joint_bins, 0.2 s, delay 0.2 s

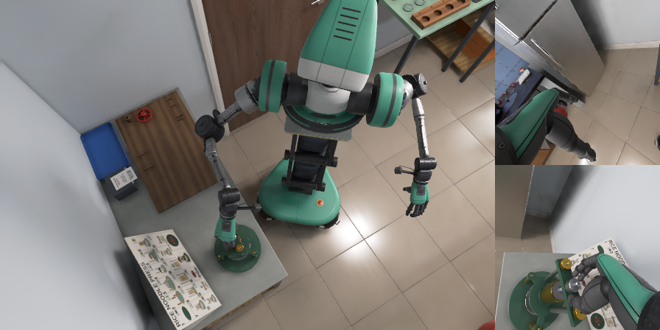R joints 39 51 -35 102 43 -74 31, 541 -276 284, -1 -2 -100, 100 1 -1, 33, tips 13 22 124, 24 71 126, 6 70 125, -10 40 59, -22 40 53. L joints -57 26 36 126 44 -46 0, 225 441 121, -1 -1 -100, -98 -18 1, 96, tips 15 12 123, 21 -101 126, 4 -106 126, -13 -107 122, -28 -104 102. Torso joints 440. Base. Camera 766 -100 1609, -37 -12 -92, -19 98 -5

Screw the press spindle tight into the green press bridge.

127 129 130 127 137 131 113 88 128 128 128 128 128 128 128 128 128 128 128 129 128 128 130 127 127 128 129 128 128 128 255 128 128 128 128 128 128 128 128 128 128 128 128 128 128 128 128 128 128 128
